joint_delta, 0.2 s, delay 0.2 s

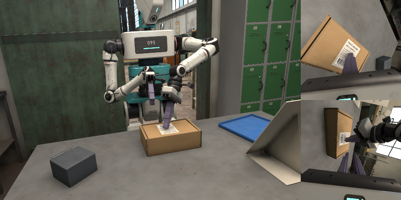R joints 7 8 -53 127 -46 -88 -43, 467 -88 183, 90 -16 -40, 41 -1 91, 18. L joints 86 11 -107 75 -103 43 -64, 590 -59 95, 35 -36 -86, 61 -61 51, 0. Torso joints 394. Base. Camera 1388 -295 460, -94 20 -28, 23 97 -6

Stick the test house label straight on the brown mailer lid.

R487548535597536469456500 L518523493581465514568500 B500500500
